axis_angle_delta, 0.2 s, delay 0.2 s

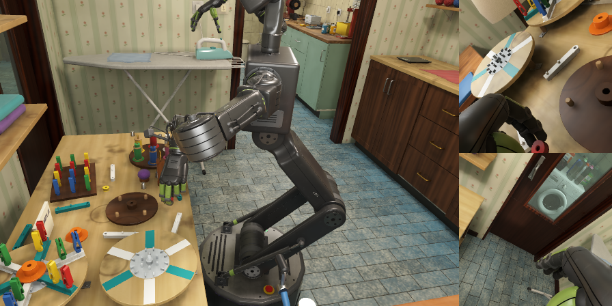R 286 -400 1206, 0 0 -100, 100 0 0, 96, tips 15 -12 123, 21 106 124, 4 106 125, -13 107 122, -28 104 102. L 298 345 824, 0 0 -100, -7 -100 0, 13, tips 15 -34 124, 24 -61 125, 7 -63 125, -10 -40 60, -21 -40 54. Base. Camera 99 1139 1437, 3 -87 -49, -100 -6 5

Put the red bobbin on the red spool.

right position: 0.0 0.0 0.0
left position: 0.0 -0.1 8.9; rotation: 0.51 0.86 0.01 0.1; gripper: 0.0; thumb: 0.0 -1.0 -0.3; index: -0.1 0.2 -0.1; middle: 0.0 0.6 -0.2; ring: 0.0 -0.1 -0.3; little: 0.0 -0.1 -0.2
base: 0.0 0.0 0.0
